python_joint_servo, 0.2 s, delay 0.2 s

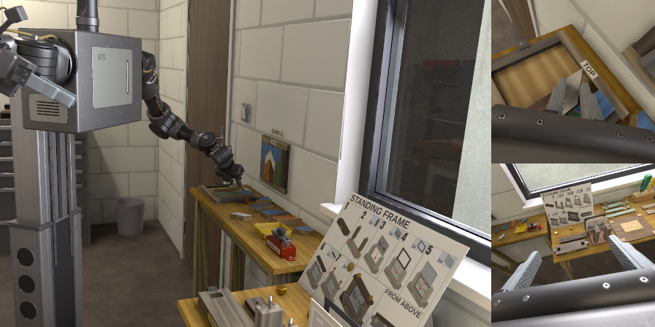R joints 80 123 -67 127 -35 29 -96, 349 -509 481, 75 44 -50, 54 -84 7, 110. L joints -15 51 -7 106 -19 -90 -57, 338 620 60, 9 73 -68, 99 -12 0, 23. Torso joints 911. Base. Camera 871 -1220 558, -25 94 -21, 96 27 5
right.servo_j([1.393, 2.145, -1.171, 2.217, -0.616, 0.511, -1.670])
right.gripper.move(0.110)
left.servo_j([-0.263, 0.884, -0.127, 1.847, -0.324, -1.579, -1.002])
left.gripper.move(0.023)
torso.move(0.911)
base.move(0.000, 0.000, 0.000)

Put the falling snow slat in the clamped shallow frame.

right.servo_j([1.393, 2.144, -1.169, 2.217, -0.617, 0.510, -1.668])
left.servo_j([-0.241, 0.904, -0.212, 1.824, -0.310, -1.564, -0.944])
left.gripper.move(0.013)
